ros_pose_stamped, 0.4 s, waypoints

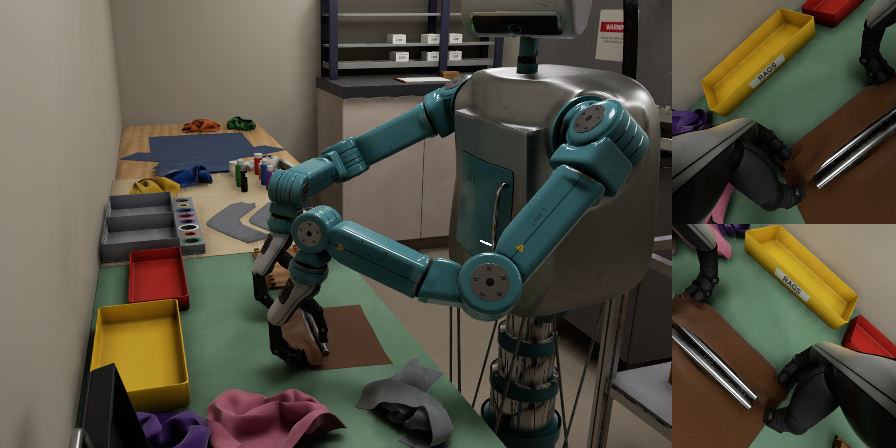R 497 -101 39, -42 7 -91, 91 2 -42, 40, tips 15 19 124, 21 74 125, 4 75 125. L 508 101 39, -42 -6 -90, -91 4 42, 40, tips 15 -20 124, 21 -75 126, 4 -74 125. Base. Camera 749 1102 589, -27 -91 -31, -96 28 0
right_pose: {position: {x: 0.4972, y: -0.1009, z: 0.0391}, orientation: {x: -0.688, y: -0.692, z: 0.126, w: 0.177}}
right_gripper: {position: 0.0397}
right_thumb: {thumb_x: 0.0148, thumb_y: 0.0195, thumb_z: 0.1242}
right_index: {index_x: 0.0213, index_y: 0.0738, index_z: 0.1249}
right_middle: {middle_x: 0.0040, middle_y: 0.0746, middle_z: 0.1252}
left_pose: {position: {x: 0.5081, y: 0.1010, z: 0.0393}, orientation: {x: 0.682, y: -0.698, z: -0.131, w: 0.175}}
left_gripper: {position: 0.0399}
left_thumb: {thumb_x: 0.0146, thumb_y: -0.0196, thumb_z: 0.1240}
left_index: {index_x: 0.0213, index_y: -0.0747, index_z: 0.1256}
left_middle: {middle_x: 0.0039, middle_y: -0.0743, middle_z: 0.1252}
base: {forward: 0.0000, left: 0.0000, turn_left: 0.000}

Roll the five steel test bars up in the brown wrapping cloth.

right_pose: {position: {x: 0.4960, y: -0.1013, z: 0.0371}, orientation: {x: -0.688, y: -0.692, z: 0.126, w: 0.177}}
right_gripper: {position: 0.0400}
right_thumb: {thumb_x: 0.0149, thumb_y: 0.0192, thumb_z: 0.1242}
right_middle: {middle_x: 0.0040, middle_y: 0.0747, middle_z: 0.1251}
left_pose: {position: {x: 0.5113, y: 0.1008, z: 0.0366}, orientation: {x: 0.683, y: -0.700, z: -0.120, w: 0.168}}
left_gripper: {position: 0.0346}
left_thumb: {thumb_x: 0.0147, thumb_y: -0.0218, thumb_z: 0.1240}
left_index: {index_x: 0.0213, index_y: -0.0706, index_z: 0.1256}
left_middle: {middle_x: 0.0039, middle_y: -0.0720, middle_z: 0.1252}
